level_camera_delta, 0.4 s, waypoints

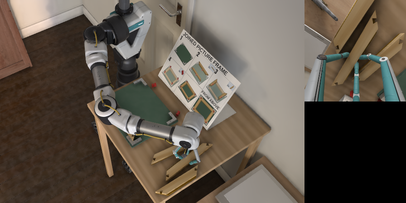R 166 1453 746, 0 100 0, -64 0 77, 29, tips 0 -28 199, 12 13 197, -12 13 197. Base. Camera 2322, 1 81 59, 100 -1 0

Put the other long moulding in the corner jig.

R498460505500497500483t500518496i492488496m509488496 B500500500
